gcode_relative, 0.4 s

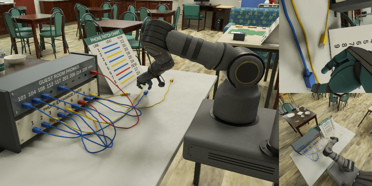R 483 -280 856, 10 -54 -84, 98 20 0, 14, tips 13 21 105, 13 58 105, 6 37 62. Base. Camera 48 768 1312, 37 -84 -39, -91 -40 0

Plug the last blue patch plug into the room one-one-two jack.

G91 G1 X-0.6 Y-0.4 Z-11.4 A-0.1 B0.0 C0.5 S13.9
